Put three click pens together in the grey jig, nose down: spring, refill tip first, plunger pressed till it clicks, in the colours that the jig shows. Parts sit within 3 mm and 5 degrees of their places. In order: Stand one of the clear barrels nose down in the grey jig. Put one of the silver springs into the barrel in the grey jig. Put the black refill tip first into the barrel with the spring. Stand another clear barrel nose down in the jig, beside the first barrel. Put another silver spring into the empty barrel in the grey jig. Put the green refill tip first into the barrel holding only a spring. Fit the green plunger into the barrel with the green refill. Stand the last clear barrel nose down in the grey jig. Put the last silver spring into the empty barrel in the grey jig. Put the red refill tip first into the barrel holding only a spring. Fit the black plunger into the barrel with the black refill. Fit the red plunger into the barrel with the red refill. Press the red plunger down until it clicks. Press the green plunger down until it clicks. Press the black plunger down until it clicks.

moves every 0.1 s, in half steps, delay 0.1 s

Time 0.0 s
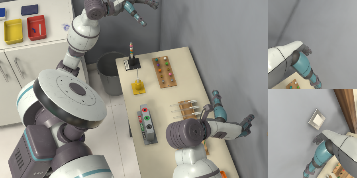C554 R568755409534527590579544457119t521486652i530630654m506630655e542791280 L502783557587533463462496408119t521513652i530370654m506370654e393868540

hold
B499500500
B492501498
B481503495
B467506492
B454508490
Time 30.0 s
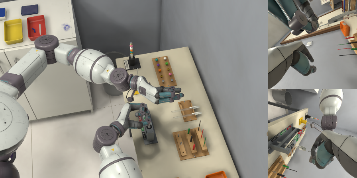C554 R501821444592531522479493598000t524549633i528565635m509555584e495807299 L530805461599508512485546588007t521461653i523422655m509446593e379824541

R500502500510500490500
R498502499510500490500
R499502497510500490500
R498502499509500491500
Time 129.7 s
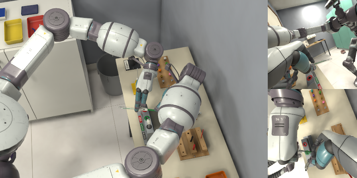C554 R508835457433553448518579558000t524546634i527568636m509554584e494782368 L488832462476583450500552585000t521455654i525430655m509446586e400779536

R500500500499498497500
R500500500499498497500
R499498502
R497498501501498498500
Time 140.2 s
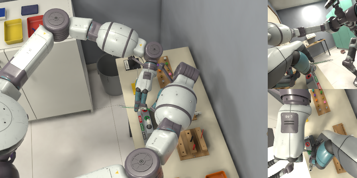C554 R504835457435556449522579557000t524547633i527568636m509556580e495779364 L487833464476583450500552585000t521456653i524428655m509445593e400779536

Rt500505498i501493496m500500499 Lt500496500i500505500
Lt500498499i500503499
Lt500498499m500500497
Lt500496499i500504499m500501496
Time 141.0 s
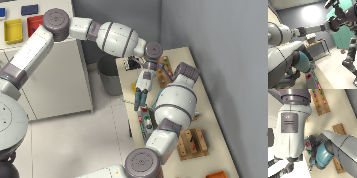C554 R504835457435556449522579557000t524547633i527568636m509556579e495779364 L487833464476583450500552585000t521452653i525432655m509446591e400779536

Lt501496499i501505499m500500499
Lm500500496
Lt500496499
Lm500500496
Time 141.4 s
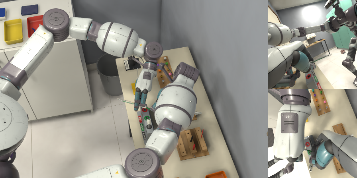C554 R504835457435556449522579557000t524547633i527568636m509556579e495779364 L487833464476583450500552585000t522452653i525434655m509446590e400779536

L498502499t500496499i500504499m500500496
L499504497
hold
L500504500
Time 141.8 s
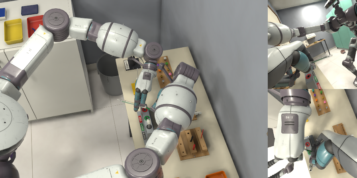C554 R504835457435556449522579557000t524547633i527568636m509556579e495779364 L487834463476583450500552585000t521452653i525434655m509446586e400780536

L500504500
L498504499t501495499
L499504497
hold
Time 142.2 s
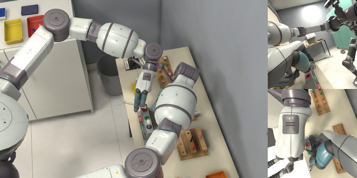C554 R504835457435556449522579557000t524547633i527568636m509556579e495779364 L487835463477583450500552585000t521452654i525435655m509446586e400780536

hold
hold
Lt500498499i500502499
Lt500501500i500499500
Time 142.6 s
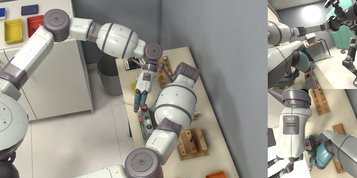C554 R504835457435556449522579557000t524547633i527568636m509556579e495779364 L487835463476583450500552585000t521452654i525435655m509446586e400780536

hold
hold
Lt500499500i499496501
Lt500500499
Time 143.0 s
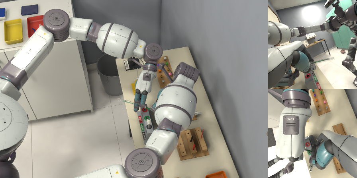C554 R504835457435556449522579557000t524547633i527568636m509556579e495779364 L487835463476583450500552585000t521455654i525436655m509446586e400780536

Lt501504499i499491500
Lt501508499i498485500m500500504
Lt500510500m500500505
Lm500500505
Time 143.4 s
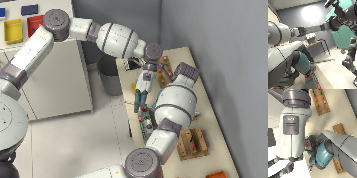C554 R504835457435556449522579557000t524547633i527568636m509556579e495779364 L487835463476583450500552585007t521461653i523423655m509446589e400780536

Lt500503500
Lt500499500m500500502
Lt500499500
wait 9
R500500500500498500500 Lt500503500i500497500
R500500500501496503500 Lt500505500i499496499
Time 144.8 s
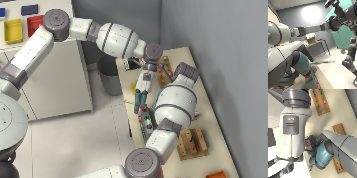C554 R504835457435556448522579558000t524547633i527568636m509556579e495779364 L487835463476583450500552585011t521464653i523420655m509446592e400780536

R501502503502496505500
R502502501502496505500
R500500500502494505500 Li500499500
R500498500503494506500
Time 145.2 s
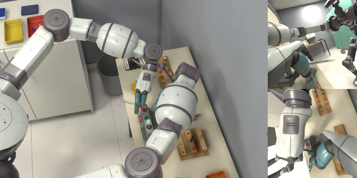C554 R504835457435554447517579559000t524547633i527568636m509556579e494780366 L487835463476583450500552585017t521468653i523416654m509446592e400780536

R500500500503494506500t501504499
R500500500502494505500
R500500500501494507500
R499500502501496507500
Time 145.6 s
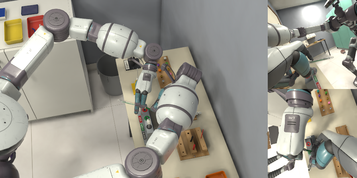C554 R504835457435553445512578561000t524547633i527567636m509556579e494782367 L487835463476583450500552585017t521468653i523416654m509446592e400780536

R500502500502496505500
R500502500503496504500
R500500500
hold
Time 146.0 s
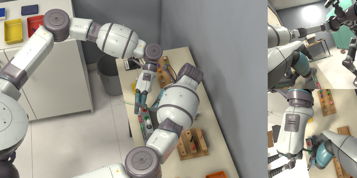C554 R504835457435551444507578562000t524547633i527567636m509556579e494784368 L487835463476583450500552585017t521468653i523416654m509446592e400780536

hold
hold
L503494504
L504486509e504490497
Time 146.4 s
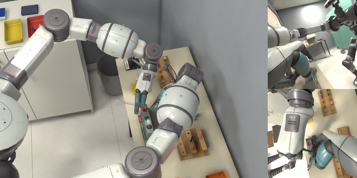C554 R504835458435551444507578562000t524547633i527567636m509556579e494784368 L487835463476583450500552585017t521468653i523416654m509446592e400780536

L507476513e502482496
L508472515
L507470517
L504470518
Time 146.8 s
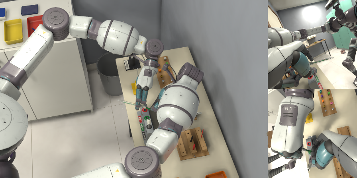C554 R504835457435551444507578562000t524547633i527567636m509556579e494783368 L488830466477583450500552585017t521468653i523416654m509446592e400777536

L499468518
L493466517
L490462519
L489458521
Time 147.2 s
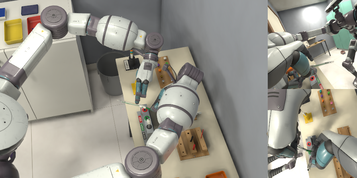C554 R504835457435551444507578562000t524547633i527567636m509556579e494783368 L488822470477583450500552585017t521468653i523416654m509446592e398775536

L490464519
L491476513
hold
L500498500
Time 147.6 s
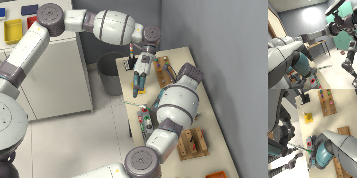C554 R504835458435551444507578562000t524547633i527567636m509556579e494783368 L486817473477583450500552585017t521468653i523416654m509446592e395773537

hold
hold
hold
Lt500505501i499493502
Lt500518503i499482503
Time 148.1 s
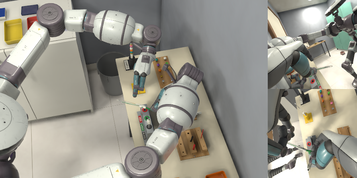C554 R504835457435551444507578562000t524547633i527567636m509556579e494783368 L486817473476583450500552585017t521468653i523416654m509446592e395773537

Lt500531502i498466501
Lt501535499i500467498
Lt501527496i500475495
Lt501515496
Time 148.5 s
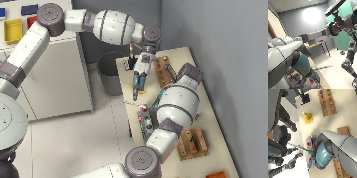C554 R504835457435551444507578562000t524547633i527567636m509556579e494783368 L486817473476583450500552585075t522507654i522378655m509446592e395773537

Lt500507498
hold
hold
R502500501500498500500 Lt500494501i500502500
R504498502 Lt500491501i500505500
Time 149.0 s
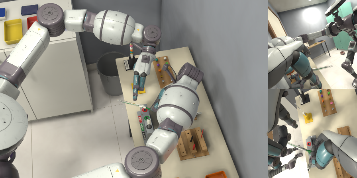C554 R504835457435551444507578562000t524547633i527567636m509556579e494783369 L486817473476583450500552585083t522514652i521375654m509446592e395773537

R504498502500496500500 Lt500489501i500507500
R505496503500494500500 Lt500489500i500506499
R506496506500492500500 Lt500489500i500505498
R506496506500492500500 Lt500489500i500506499
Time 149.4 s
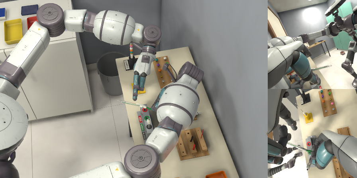C554 R505834458437551442505578563000t524547633i527567636m509556579e493783371 L486817473476583450500552585063t522499653i522386655m509446592e395773537

R506496506500494500500 Lt500490500i500508500
R507496504500494500500 Lt500490495i500510496
R506496506500492500500 Lt501489487i501511490
R504496505 Lt502490484i502510486
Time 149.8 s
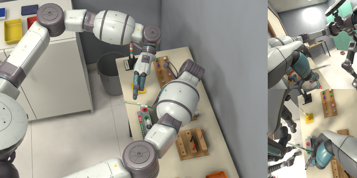C554 R507834459439551439502578563000t524547633i527567636m509556579e491783375 L486817473476583450500552585043t522485651i522398652m509446592e395773537

R503496504498494499500 Lt502494486i503509485
R504498500 Lt501494492i502508491
L500500500t500492496i501509496
R502500501 Lt500490498i501509499
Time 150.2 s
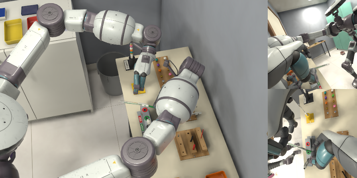C554 R507833459442551437500578562000t524547633i527567636m509556579e490783377 L486817473476583450500552585029t524476635i525409636m509446592e395773537

Li501506499
Lt500495500i501505500
Lt501500500
Lt500501500
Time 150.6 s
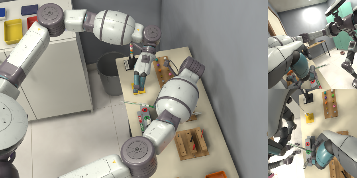C554 R508833459442551437500578562000t524547633i527567636m509556579e490783378 L486817473476583450500552585014t524466633i526419635m509446592e395773537

Lt500499500i500501500
hold
Lt500499499i500503499m500500499
Lt500499500i500501500m499500501
hold
Lt500498500i500501500m500500498
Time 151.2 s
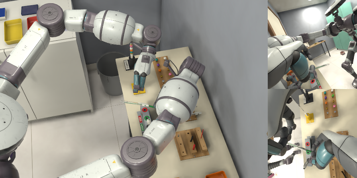C554 R507833459442551437500578562000t524547633i527567636m509556579e490783378 L486817473476583450500552585010t524464633i526422635m508446592e395773537

Li500499500m501500500
Lm500500501
L502506496500502500500
L506512492498502499500
L511518488496504498500
L512522486496504498500
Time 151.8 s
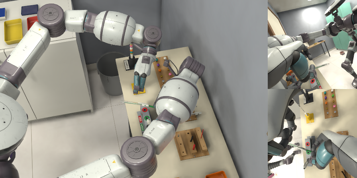C554 R507833459442551437500578562000t524547633i527567636m509556579e490783378 L487818472476583449501553585010t524464633i526420635m508446593e397774537

L512522486496504498500
L510522485496504498500e521508491
L511522483495504497500
L511522483496504498500
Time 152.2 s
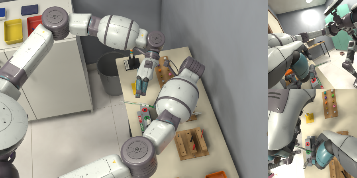C554 R507833459442551437500578562000t524547633i527567636m509556579e491783378 L489823469476582448505555584010t524464633i526420635m508446593e401777535

L511520488496504500500
L507516490
hold
L501502498
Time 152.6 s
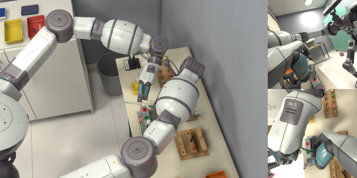C554 R508833459442551437500578562000t524547633i527567636m509556579e490783377 L491826466475580446507557582010t524464633i526420635m508446593e404779533

hold
hold
hold
L499504497
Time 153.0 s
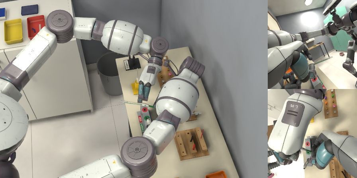C554 R507833459442551437500578562000t524547633i527567636m509556579e490783377 L491827466475580446507557582010t524464633i526420635m508446593e404779533

L497508494499500497500
L494512490
L495514488
L497512489
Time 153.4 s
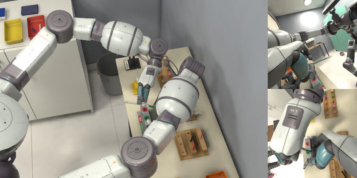C554 R507833459442551437500578562000t524547633i527567636m509556579e490783377 L490828465476581446507557582010t524464633i526420635m508446593e404780534

L497510489
hold
hold
hold
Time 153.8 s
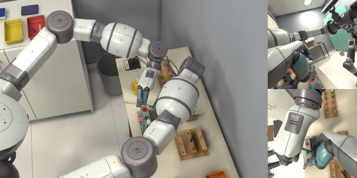C554 R507833459442551437500578562000t524547633i527567636m509556579e490783377 L490830463476581446507557582010t524464633i526420635m508446593e404781534

hold
L500502500
L501504503
L501504503
L499504502
hold
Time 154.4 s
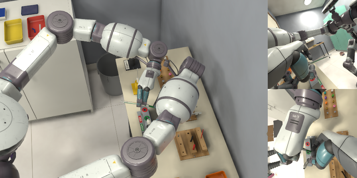C554 R507833459442551437500578562000t524547633i527567636m509556579e490783377 L490831463476581446507557582010t524464633i526420635m508446593e404781534

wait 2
Lt500497500i500503500
Lt500496500i501505500
hold
Lt500497500i501505500
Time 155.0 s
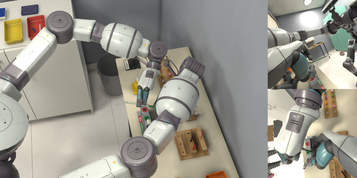C554 R508833459442551437500578562000t524547633i527567636m509556579e490783377 L490831463476581446507557582006t525461633i527424635m508446593e404781534

Li500505500
Lt500498500i500505500
Lt499497500i500505500
Lt500496500i501505500
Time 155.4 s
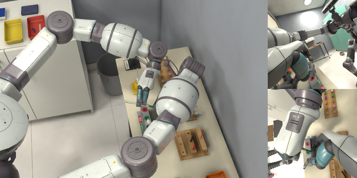C554 R507833459442551437500578562000t524547633i527567636m509556579e490783377 L490831463476581446507557582001t525458633i527429636m508446593e404781534

Lt500496500i501505500
Lt500500499i500501499m500500499
Lt500498499i500502498m500500497
Lt500497498m500501496
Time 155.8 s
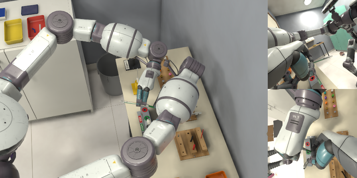C554 R507833459442551437500578562000t524547633i527567636m509556579e490783377 L490831463476581446507557582000t524457633i528432636m508446593e404781534

Lt501496499i501504499m500500496
Lm500500496
Lm500500496
Lt500496499i500503499m500500496
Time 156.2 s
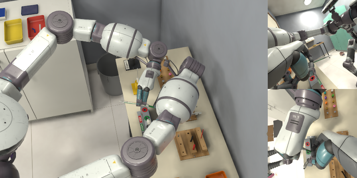C554 R507833459442551437500578562000t524547634i527567636m509556579e490783377 L490831463476581446507557582000t524455633i528434635m508446587e404781534

Lm500500496
Lm500500496
Li501503498m500499497
hold
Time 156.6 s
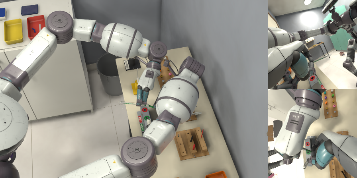C554 R508833459442551437500578562000t524547634i527567636m509556579e490783377 L490831463476581446507557582000t524454633i528434636m508446583e404781534

hold
hold
hold
hold
